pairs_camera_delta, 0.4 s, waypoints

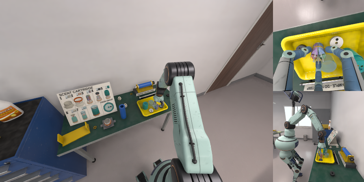R 202 143 910, 0 74 68, -95 -22 24, 45, tips 0 -30 147, 26 15 147, -27 15 147. Base. Camera 776, 0 -73 -68

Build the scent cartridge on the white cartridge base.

position x=+0 y=+0 z=+0 rotation rx=+0.0 ry=+0.5 rz=+0.5 grip=-21 thumb thumb_x=+0 thumb_y=+5 thumb_z=+0 index index_x=-5 index_y=-3 index_z=+0 middle middle_x=+5 middle_y=-4 middle_z=+0 | base forward=+0 left=+0 turn_left=+0.0
